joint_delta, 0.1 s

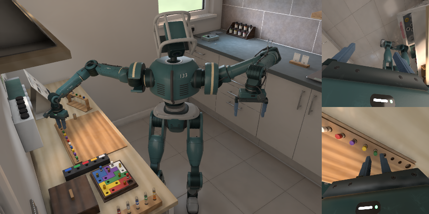R joints 79 113 -106 75 -78 66 -30, 146 -718 84, 0 0 -100, -18 -98 0, 26. L joints -1 116 17 113 120 -93 28, 345 380 355, 0 0 -100, 0 -100 0, 110. Torso joints 381. Base. Camera 1408 141 1013, -85 -14 -51, -14 99 -4

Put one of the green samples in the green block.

R500498496499501496499500 B500500500
